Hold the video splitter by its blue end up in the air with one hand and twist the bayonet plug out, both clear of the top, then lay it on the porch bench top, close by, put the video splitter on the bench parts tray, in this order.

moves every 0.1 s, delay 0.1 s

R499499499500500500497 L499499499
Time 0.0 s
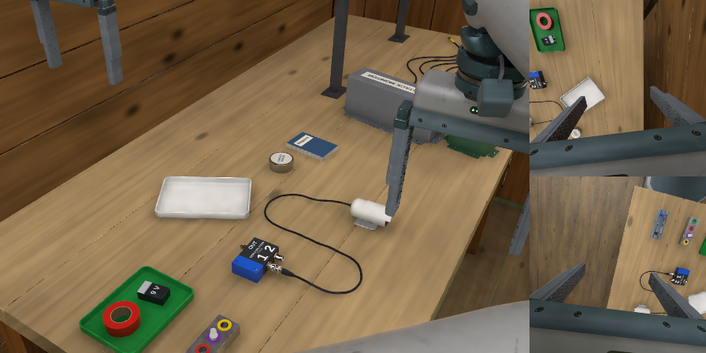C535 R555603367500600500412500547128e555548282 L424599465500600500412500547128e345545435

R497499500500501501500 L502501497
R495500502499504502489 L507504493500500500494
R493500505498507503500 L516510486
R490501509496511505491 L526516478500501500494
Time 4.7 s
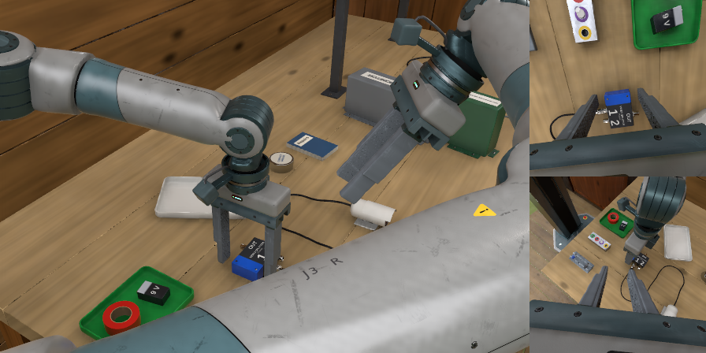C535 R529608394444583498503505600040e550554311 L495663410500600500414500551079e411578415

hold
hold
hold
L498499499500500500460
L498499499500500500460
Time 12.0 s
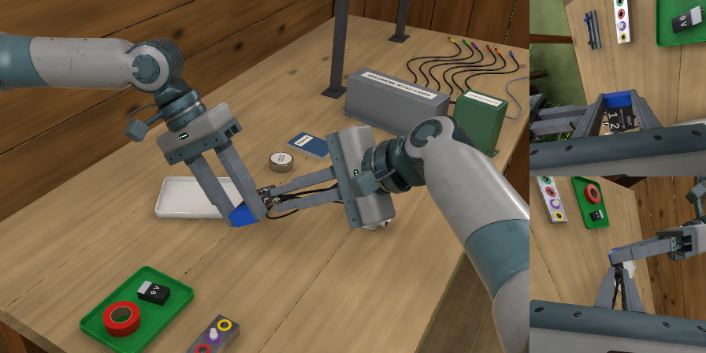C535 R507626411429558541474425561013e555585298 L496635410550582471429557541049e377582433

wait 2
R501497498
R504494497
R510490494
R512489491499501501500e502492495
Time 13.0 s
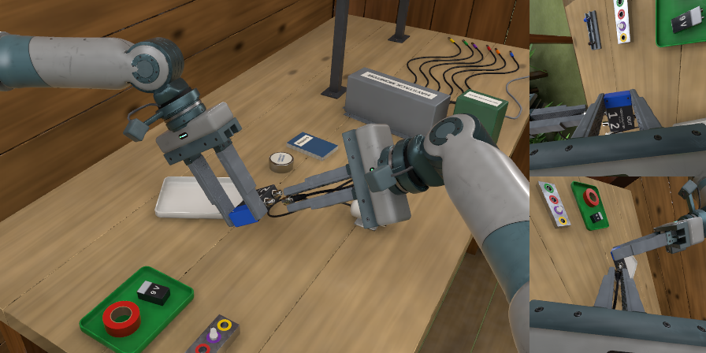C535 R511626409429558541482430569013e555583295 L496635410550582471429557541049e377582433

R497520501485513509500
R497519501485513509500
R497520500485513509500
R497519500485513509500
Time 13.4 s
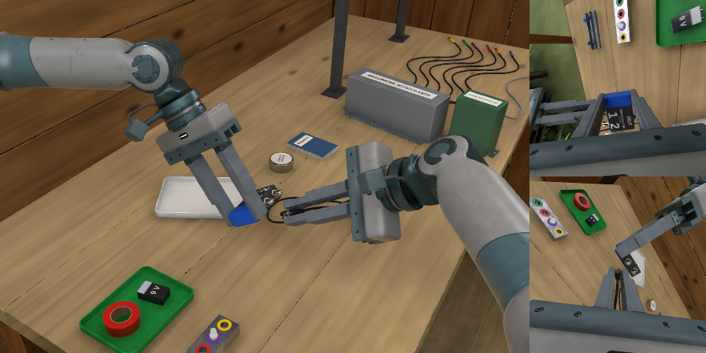C535 R511633409429557541501443582013e555585296 L496635410550582471429558541049e377582433

R497520500485513509500
R497520501485512509500
R497520501485512509500
R497520500485512509500
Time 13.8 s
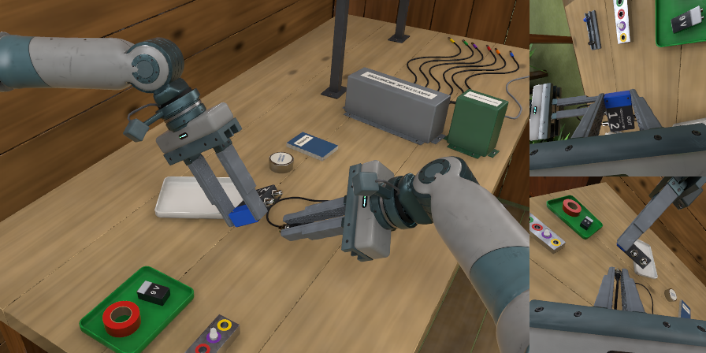C535 R510641409429557541520460589013e555587297 L496635410550582471429557541049e377582433

R497519500485513508500e498503507
R497519500485513508500e498502508
R497519500484513509500
R497520500485513509500
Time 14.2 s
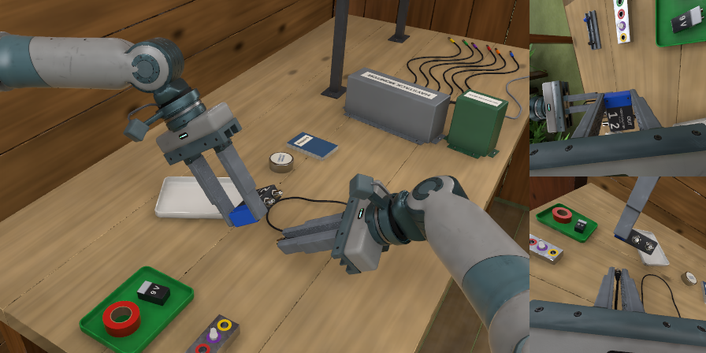C535 R510648410429557542537480591013e554588298 L496635410550582471429557541049e377582433

R498521501486512508500
R497523500487511507500
R498524500491507505500
R498524500
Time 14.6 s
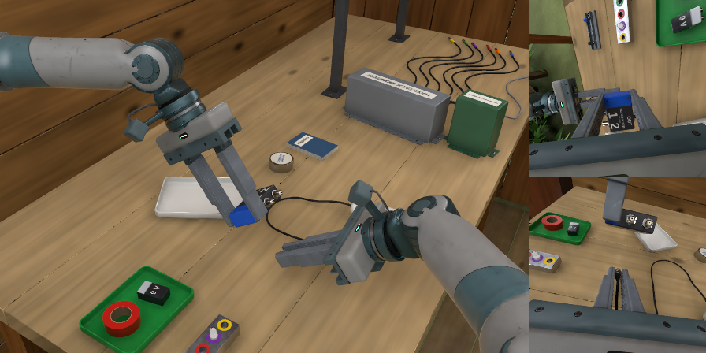C535 R509656410429557542550498587013e553591300 L496635410550582471429557541049e377582433

R499519500
R498514499
hold
hold
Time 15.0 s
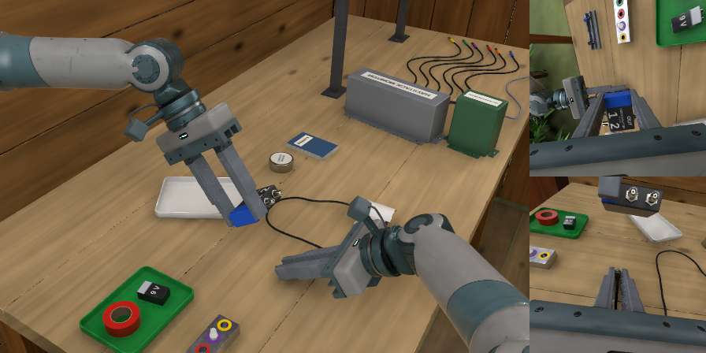C535 R509662410429557542551500586013e552594301 L496635410550582471429557541049e377582433

hold
R499499500
hold
R499499500500500500527
hold
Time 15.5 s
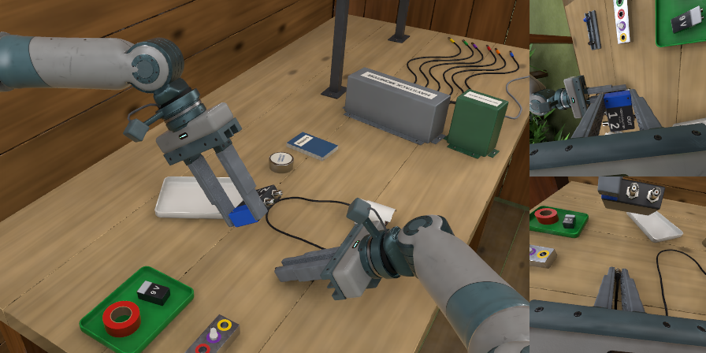C535 R509662410429557542551499586015e552594301 L496635410550582471429557541049e377582433

hold
hold
hold
hold
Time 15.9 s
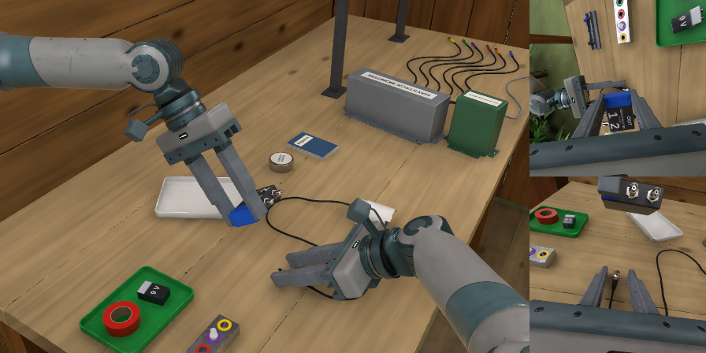C535 R509662410429557542551500586040e552594301 L496635410550582471429557541049e377582433

R500493498 L496501504501499502500
R501486498 L493503510501497504500
R504475496e503487497 L489506520502494507500
R508467494e505480495 L485508528503491510500
R515460491e506478490 L480511536504488514500
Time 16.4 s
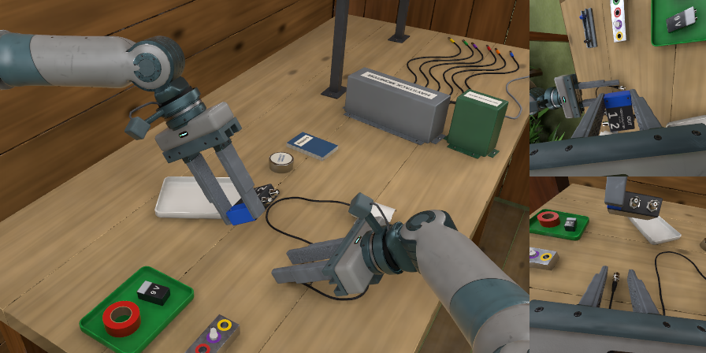C535 R510657409429557542551499586040e554590299 L494636414546585474424553539049e377580433

R521457487 L478512541505486516500
R523459486 L477512543505486517500
R523464486 L476513544505486517500
R517473489 L475513544505486517500e516487495
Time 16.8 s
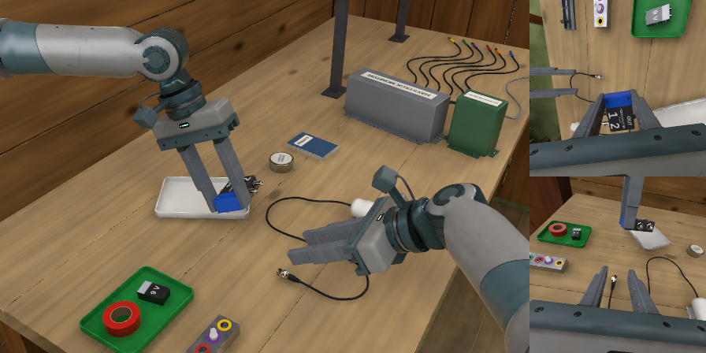C535 R518643405430557542551499586040e556583293 L487641428532593485411535528049e380575432

R512481492 L475513544506485516500
R506488496 L475512543506486516500
L476514542506486516500
L478521539505487515500
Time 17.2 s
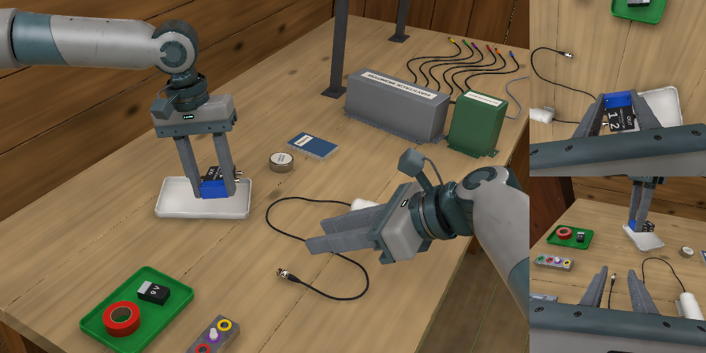C535 R522637403429557542551499586040e556581291 L479646444515599495402515513049e386572430

L481530533504489513500
L487535521503493509500
L493534509
L497526502
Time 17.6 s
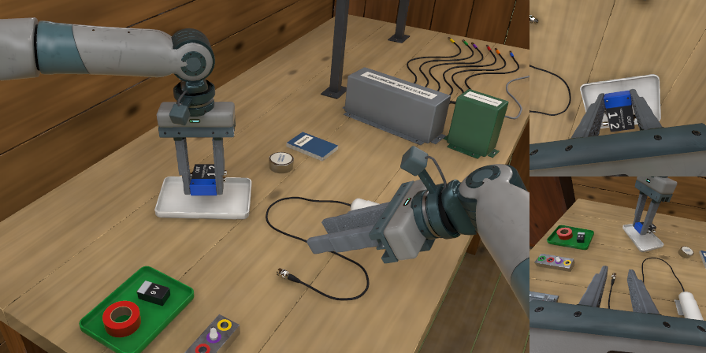C535 R522637403429557542551500586040e556581291 L473657455500600499400500501049e393578427

L498518499e505510496
hold
L499503499
hold
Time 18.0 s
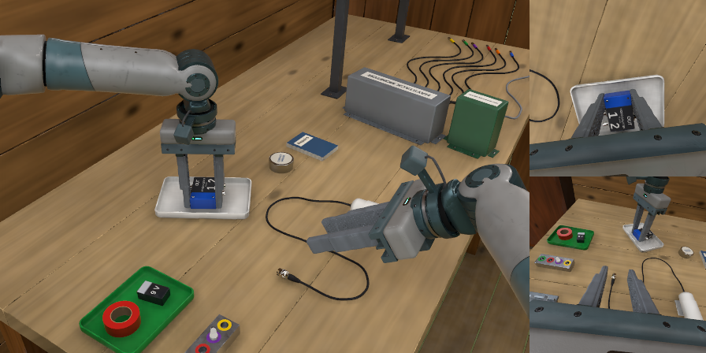C535 R522637403429557542551499586040e556581292 L473663455500600500400500501049e393579427

hold
hold
L498500499500500500523
hold
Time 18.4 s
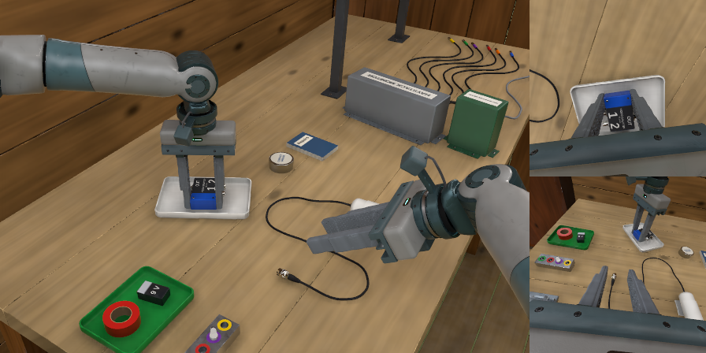C535 R522637403429557542551499586040e556581292 L473663455500600500400500501067e393580427

hold
hold
L499494499
L499487499
L499474499
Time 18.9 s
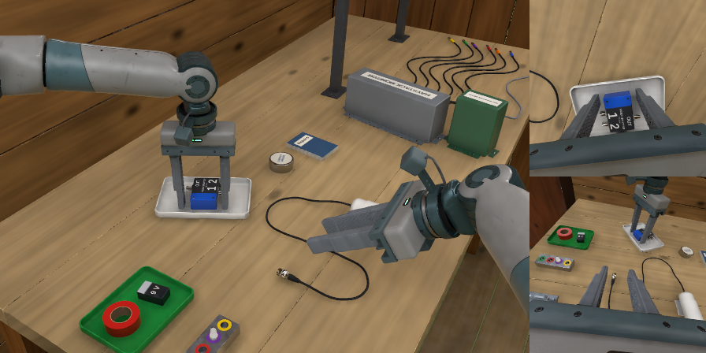C535 R522637403429557542551499586040e556581292 L473662455500600500400500501072e393579427

L499460500
L498449500
L498444500e501469499
L498449499
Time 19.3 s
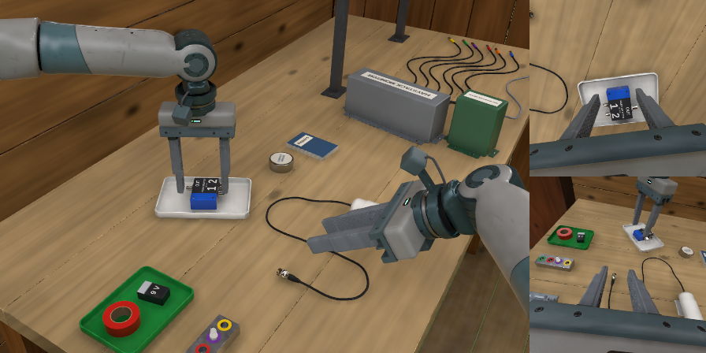C535 R522637403429557542551499586040e556581292 L473649455500600500400500501072e392570428

L498460499
L498474499
L498487500
hold
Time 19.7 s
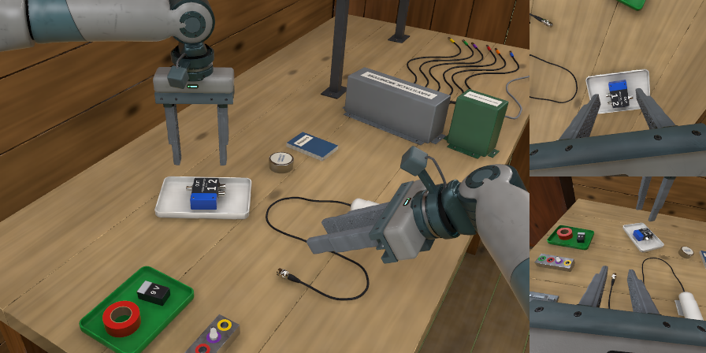C535 R522637403429557542551499586040e556581292 L473636455500600500400500501072e391564427

hold
hold
hold
hold
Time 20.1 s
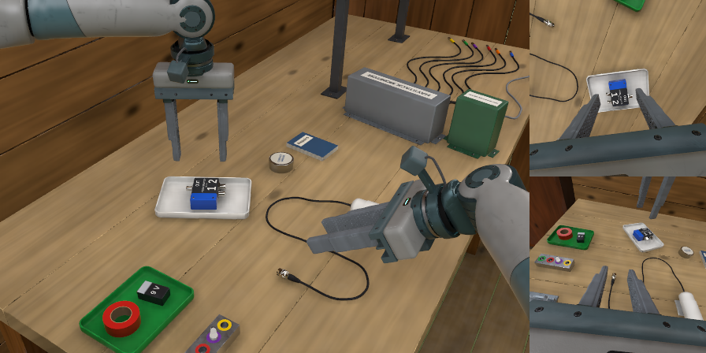C535 R522637403429557542551499586040e556581292 L473636455500600500400500501072e392564427

hold
hold
hold
hold
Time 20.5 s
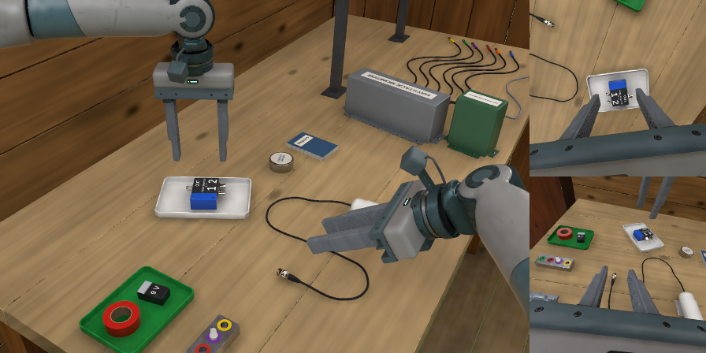C535 R522637403429557542551499586040e556581292 L473636455500600500400500501072e392564427

hold
hold
hold
hold
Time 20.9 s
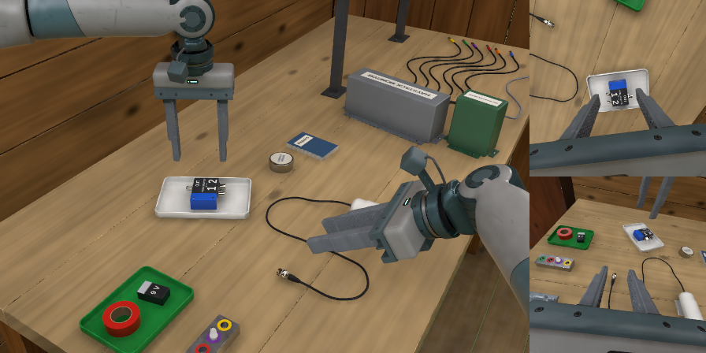C535 R522637403429557542551499586040e556581292 L473636455500600500400500501072e392564427

done
